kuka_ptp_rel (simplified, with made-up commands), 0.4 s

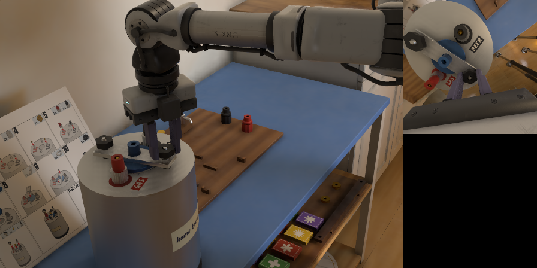R joints -97 110 89 104 70 86 -148, 597 330 298, 0 -1 -100, -62 -78 0, 30. Torso joints 632. Base. Camera 215 1001 776, 36 -78 -51, -92 -39 -5

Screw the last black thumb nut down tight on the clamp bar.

PTP_REL {A1 0.02, A2 -4.66, A3 -3.60, A4 0.32, A5 3.83, A6 4.14, A7 43.10}
GRIP(0.5)
